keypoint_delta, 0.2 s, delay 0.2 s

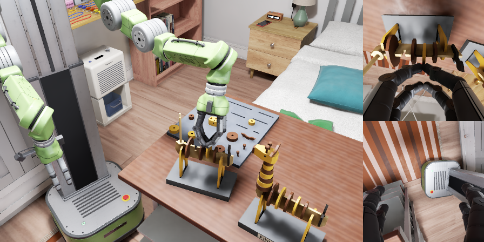R -443 762 732, -14 97 18, -61 -23 76, 126, tips 18 -74 147, 18 74 147, -18 74 147, -18 -74 147. L 63 650 726, -14 93 -33, 92 1 -38, 0, tips 18 5 147, 18 -9 147, -18 -7 147, -18 7 148. Base. Camera 855, -2 62 79, 100 3 0

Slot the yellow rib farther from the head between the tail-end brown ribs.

R500500500t500500500i500500500m500500500r500500501 L500513501t500493497i500509496m500511495r500489495 B500500500
